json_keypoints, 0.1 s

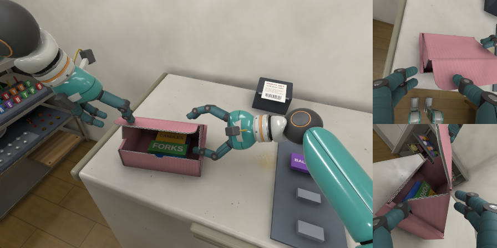R 611 -56 893, 2 92 -39, 59 30 75, 69, tips 0 -44 145, 12 43 147, -12 42 147. L 529 114 962, 37 -20 -91, 6 -97 24, 61, tips 0 40 145, 12 -38 146, -12 -38 146. Base. Camera 244 -154 1269, 70 24 -68, 32 -95 0
{"right": {"points": [608.2, -166.7, 939.5, 584.5, -69.7, 859.3, 637.5, -42.8, 926.0], "thumb": [0.0, -44.2, 145.1], "index": [11.5, 42.7, 146.6], "middle": [-11.5, 41.8, 146.6]}, "left": {"points": [484.1, 138.1, 1070.9, 531.1, 74.5, 972.0, 526.1, 153.1, 952.3], "thumb": [0.0, 40.3, 145.3], "index": [11.5, -38.1, 146.4], "middle": [-11.5, -37.8, 146.5]}, "base": [0.0, 0.0, 0.000]}

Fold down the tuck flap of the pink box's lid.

{"right": {"points": [607.4, -168.7, 928.1, 578.0, -75.0, 840.6, 641.7, -41.9, 921.3], "thumb": [0.0, -62.0, 143.6], "middle": [-11.5, 42.2, 146.6]}, "left": {"points": [480.2, 136.2, 1047.0, 526.2, 73.5, 947.1, 521.2, 151.4, 928.2], "thumb": [0.0, 39.1, 145.4], "index": [11.5, -38.2, 146.4], "middle": [-11.5, -38.2, 146.5]}, "base": [-0.2, -0.1, 0.000]}
